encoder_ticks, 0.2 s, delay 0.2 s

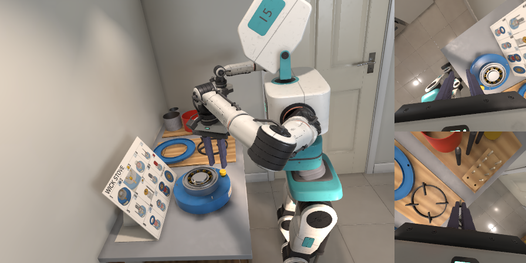R joints 114 86 -110 106 -88 93 -108, 378 -469 171, 0 -1 -100, -79 -61 0, 7. L joints 138 64 -110 123 120 -99 -55, 330 270 307, -1 -1 -100, 92 -38 0, 37. Torso joints 397. Base. Camera 182 1012 829, 23 -86 -45, -97 -17 -18
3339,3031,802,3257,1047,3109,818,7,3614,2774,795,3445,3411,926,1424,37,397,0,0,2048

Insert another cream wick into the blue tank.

3382,2874,758,3358,1118,3063,1030,6,3614,2775,794,3445,3411,926,1423,37,397,0,0,2048
